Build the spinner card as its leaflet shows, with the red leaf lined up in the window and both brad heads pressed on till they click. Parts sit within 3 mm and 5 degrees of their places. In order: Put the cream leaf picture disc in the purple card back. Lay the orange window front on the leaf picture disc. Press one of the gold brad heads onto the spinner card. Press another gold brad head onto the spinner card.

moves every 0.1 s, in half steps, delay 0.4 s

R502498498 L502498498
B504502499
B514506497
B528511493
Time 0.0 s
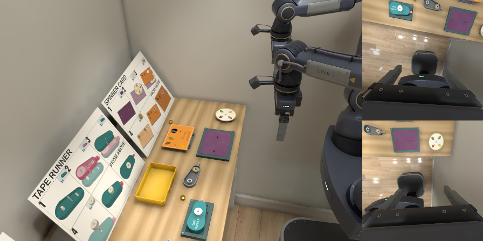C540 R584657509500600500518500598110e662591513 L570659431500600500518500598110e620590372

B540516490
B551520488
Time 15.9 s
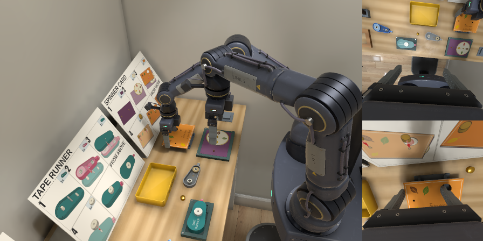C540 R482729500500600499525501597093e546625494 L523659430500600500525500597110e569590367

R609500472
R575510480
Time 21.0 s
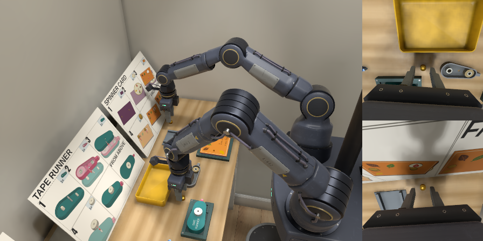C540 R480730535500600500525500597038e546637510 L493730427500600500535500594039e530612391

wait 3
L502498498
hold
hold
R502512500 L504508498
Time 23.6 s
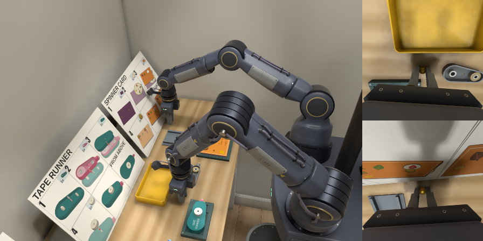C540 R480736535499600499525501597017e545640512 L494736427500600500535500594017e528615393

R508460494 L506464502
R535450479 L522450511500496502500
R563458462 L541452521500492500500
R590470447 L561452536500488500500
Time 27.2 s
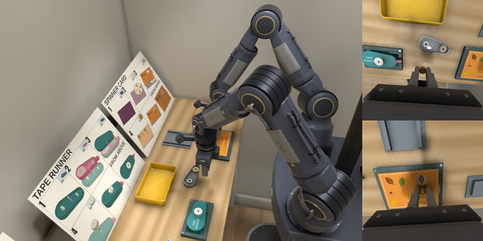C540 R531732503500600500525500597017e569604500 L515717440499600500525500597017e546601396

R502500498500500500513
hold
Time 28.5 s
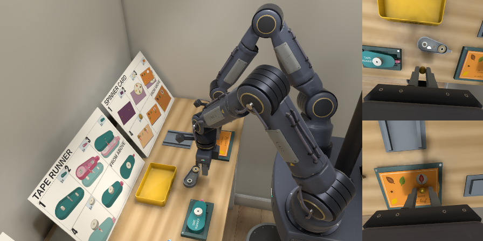C540 R531730503500600500525500597030e570604500 L516717442500600500525500597017e546601397

R550448608500500500540 L534520617
R550450608500500500540 L529522603
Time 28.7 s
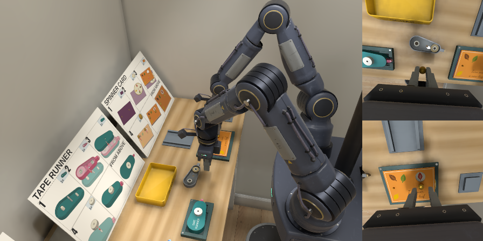C540 R532723505500600500525500597030e575601500 L518718449500600500525501597017e546602401

R547452600502500498540 L520528571
R543454591502500498540 L511532536
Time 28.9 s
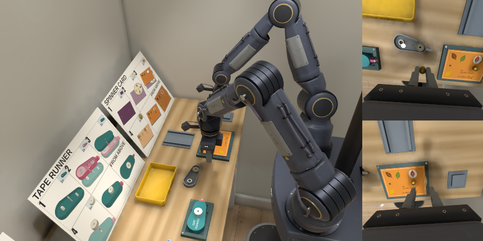C540 R536716513500600500525500597043e583597503 L521720462500600499525501597017e546606410

R532466567 L504524510
R522476547
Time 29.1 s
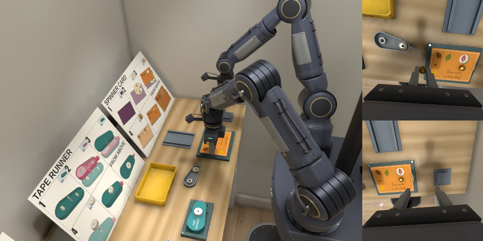C540 R541711525500600500525500597070e591596506 L524723474500600499525501597017e548610420

R513488522
R508494508
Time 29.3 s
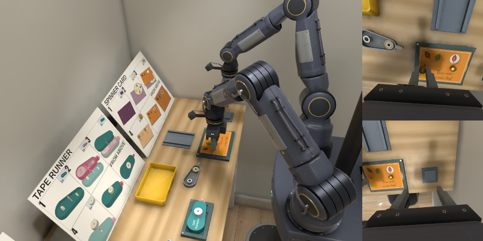C540 R546706536500600500525500597081e597595508 L526726481500600499525501597017e548615426

hold
R500498498
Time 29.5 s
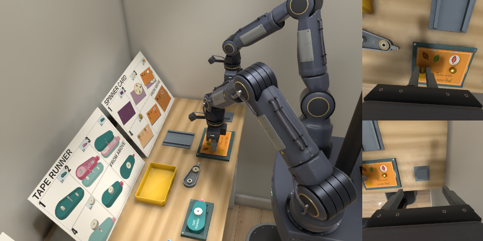C540 R549702542500600500525500597109e600595509 L526728482500600500525500597017e548617428

hold
hold
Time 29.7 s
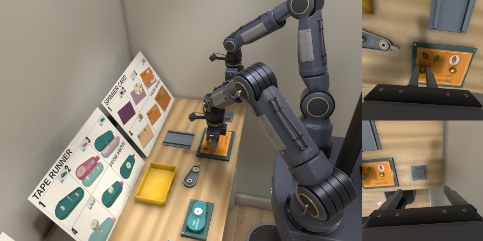C540 R550702544500600500525500597110e601595510 L526728482499600500525500597017e548617428

hold
L500502498
L500508498
L500510498
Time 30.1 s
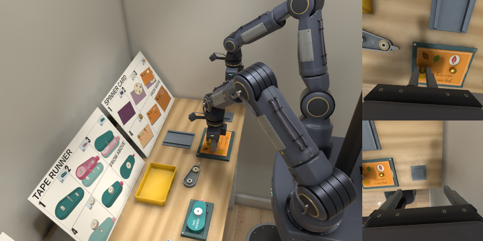C540 R550702544501600500525499597110e601595510 L526728482499600500525500597017e548617428

L500510498
L502510498
L502512498
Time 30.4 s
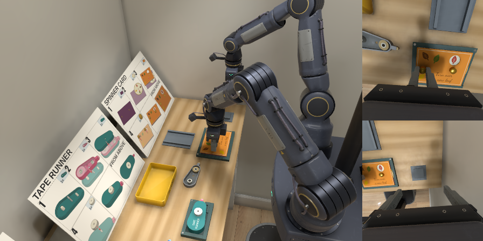C540 R550702544501600500525499597110e601595510 L526729482500600500525500597017e548617428

L502510498
L502512498
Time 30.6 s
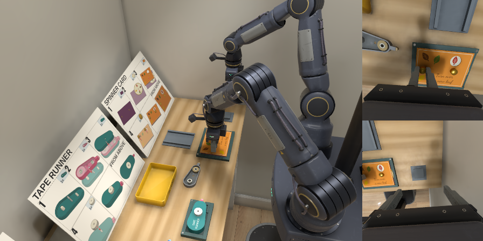C540 R550702544501600500525499597110e601595510 L526730482500600500525500597017e548618429

L502514498
L500498498
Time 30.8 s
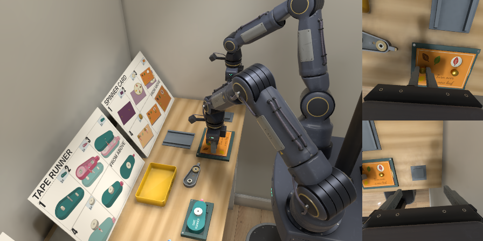C540 R550702544501600500525499597110e601595510 L526731482500600500525500597017e547618429

hold
L502500498
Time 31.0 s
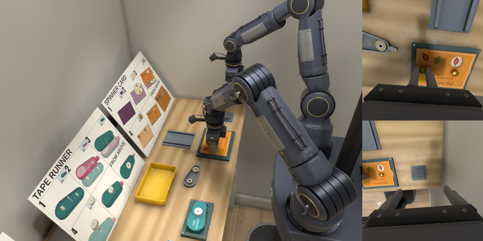C540 R550702544501600500525499597110e601595510 L526732482499600500525500597017e547619430

hold
hold
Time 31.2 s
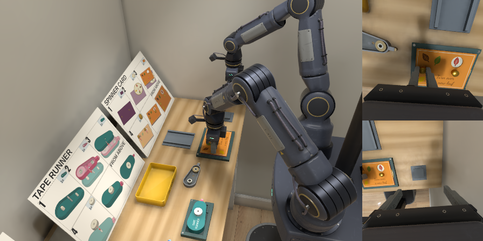C540 R550702544501600500525499597110e601595510 L526732482499600500525500597017e547619430

hold
L502500498500500500513
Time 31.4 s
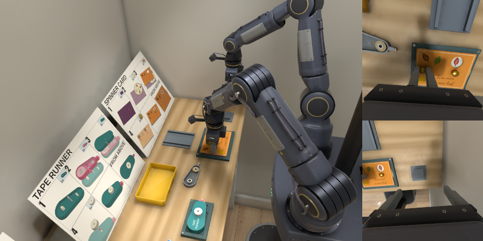C540 R550702545501600500525500597110e601595510 L526731482500600500525500597017e547619429

hold
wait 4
L502494496
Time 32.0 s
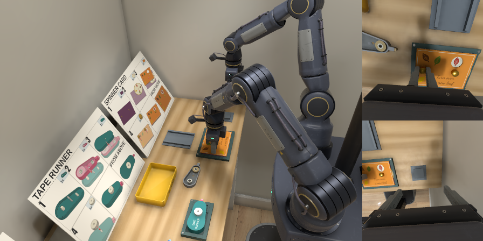C540 R550702544501600500525499597110e601595510 L526731482500600500525500597017e547619429

L502476496
L500456494
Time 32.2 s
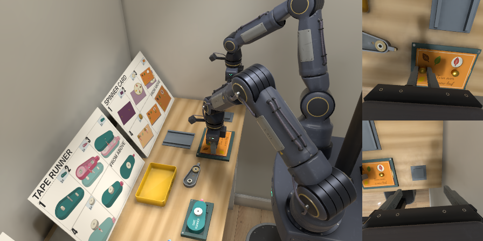C540 R550702544501600500525499597110e601595510 L526732482500600500525500597029e547619430

L499434480
L497420462500500500540
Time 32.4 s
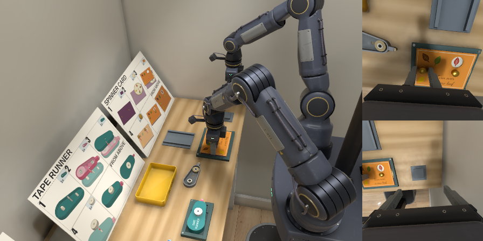C540 R550702544501600500525499597110e601595510 L526732482500600500525500597030e547619430

L496418444500500500540
L496424434500500500540
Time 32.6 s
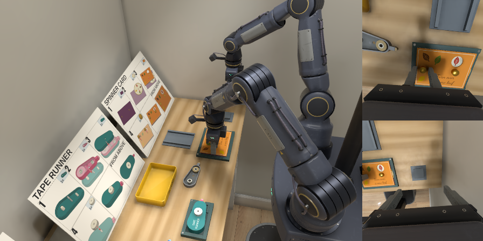C540 R550702544501600500525499597110e601595510 L526730482500600500525500597030e548618429

L496444442500500500540
L499462460500500498540
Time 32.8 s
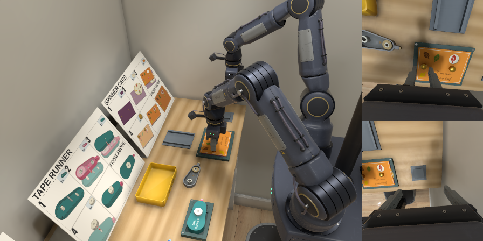C540 R550702544501600500525500597110e601595510 L526724481500600500525500597030e549614425

L501482480498500498540
L500494494498500500540
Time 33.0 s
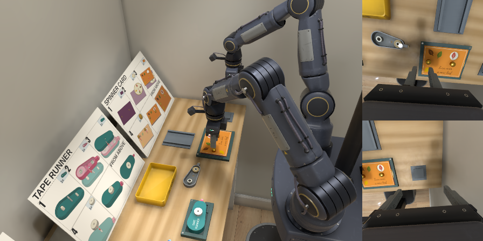C540 R550702544501600500525500597110e601595510 L525715475499600500525500597034e550608419

hold
hold
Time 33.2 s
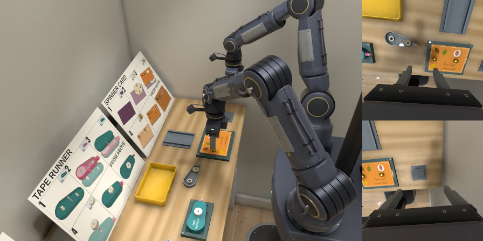C540 R550702544501600500525499597110e601595510 L525709469499600500525500597062e552603412

hold
hold
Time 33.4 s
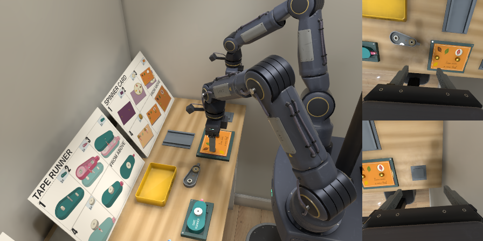C540 R550702544501600500525499597110e601595510 L525707467500600500525500597081e552602409

hold
hold
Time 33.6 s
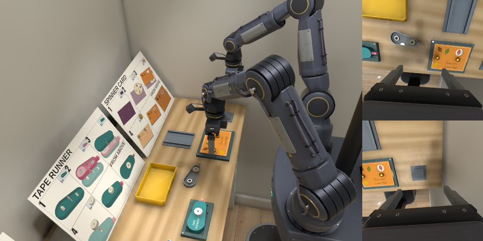C540 R550702545501600500525500597110e601595510 L525707467500600500525500597109e552602410

hold
hold
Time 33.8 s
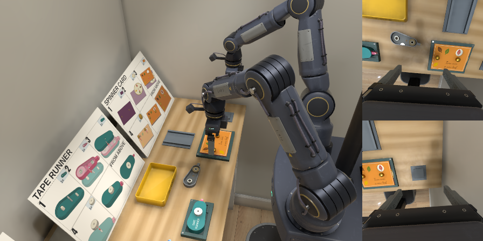C540 R550702544501600500525499597110e601595510 L525707467500600500525501597110e552602410

hold
hold
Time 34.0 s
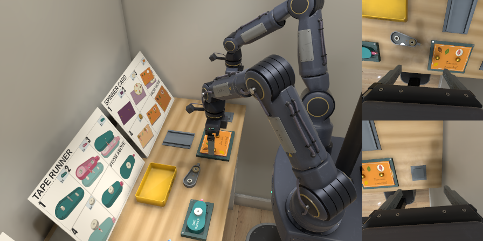C540 R550702544501600500525499597110e601595510 L525707467500600499525501597110e552602410

hold
hold
